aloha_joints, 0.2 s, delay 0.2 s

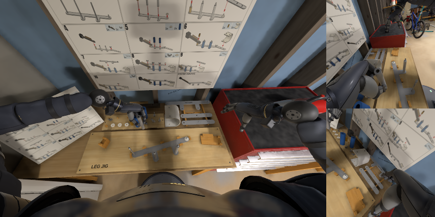R joints -28 58 31 128 75 -68 -6, 385 -359 249, -1 9 -100, 91 42 3, 96, tips 15 -12 123, 21 106 124, 4 106 125, -13 107 122, -28 104 102. L joints 76 57 -96 115 106 -40 -9, 400 97 226, -34 -24 -91, -50 86 -3, 4, tips 16 -32 124, 17 -58 125, 7 -45 63, -10 -42 56, -22 -42 51. Torso joints 850. Base. Camera 124 -3 720, 59 -3 -80, -4 -100 0
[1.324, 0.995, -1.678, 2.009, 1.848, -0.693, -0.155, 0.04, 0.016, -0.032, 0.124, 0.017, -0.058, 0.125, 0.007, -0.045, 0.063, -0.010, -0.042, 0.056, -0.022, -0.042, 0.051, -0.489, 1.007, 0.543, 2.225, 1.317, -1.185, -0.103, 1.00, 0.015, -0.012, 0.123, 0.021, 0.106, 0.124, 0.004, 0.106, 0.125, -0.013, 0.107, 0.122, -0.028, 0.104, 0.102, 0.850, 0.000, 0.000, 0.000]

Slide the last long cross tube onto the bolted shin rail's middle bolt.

[1.318, 0.924, -1.758, 2.216, 1.647, -0.657, 0.005, 0.00, 0.018, -0.049, 0.118, 0.019, -0.042, 0.119, 0.007, -0.045, 0.063, -0.011, -0.042, 0.056, -0.022, -0.042, 0.050, -0.489, 1.006, 0.540, 2.224, 1.315, -1.182, -0.105, 1.00, 0.015, -0.012, 0.123, 0.021, 0.106, 0.124, 0.004, 0.106, 0.125, -0.013, 0.107, 0.122, -0.028, 0.104, 0.102, 0.851, 0.000, 0.000, 0.000]
